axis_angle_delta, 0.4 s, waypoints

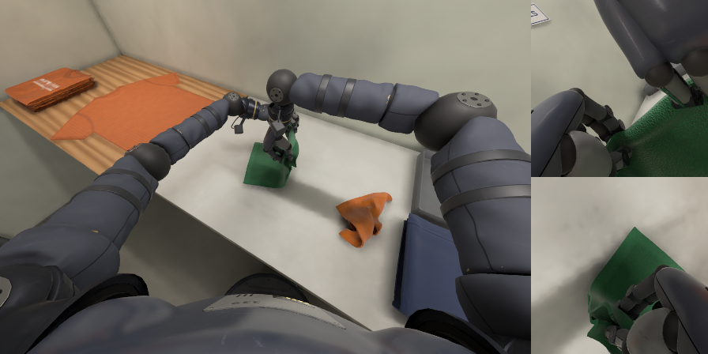R 505 -27 138, -2 -61 -80, 2 79 -61, 2, tips 16 40 123, 19 57 125, 4 56 124, -13 52 122, -28 53 110. L 645 -34 136, 11 -60 -80, 2 80 -60, 3, tips 16 -43 122, 21 -62 126, 4 -61 126, -13 -55 122, -28 -56 109. Base. Head 6 54. Camera 123 7 563, 58 6 -81, 10 -100 0

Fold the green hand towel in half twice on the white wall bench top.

right position: 0.2 1.4 -2.7; rotation: 0.99 0.12 0.00 1.1; gripper: 0.0; thumb: 0.4 3.2 -1.7; index: 0.1 -2.0 -0.8; middle: 0.0 -0.9 -0.4; ring: 0.0 0.0 0.0; little: 0.0 0.0 0.0
left position: 0.1 1.4 -2.7; rotation: 0.78 -0.62 0.00 0.7; gripper: 0.0; thumb: 0.1 -0.9 -0.3; index: 0.0 1.0 -0.3; middle: 0.1 0.5 -0.2; ring: 0.0 0.0 0.0; little: 0.0 0.0 0.0
base: 0.0 0.0 0.0
